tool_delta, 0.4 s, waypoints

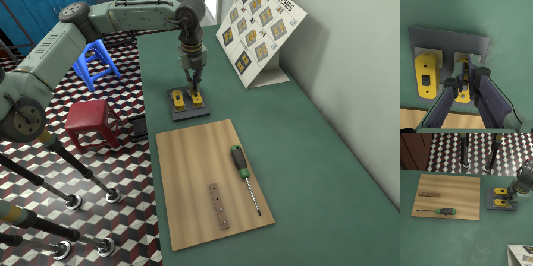R -33 497 576, -1 100 -1, 94 1 34, 6. Camera 552, -2 81 59, 100 2 0

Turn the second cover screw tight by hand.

R499497500500500465515
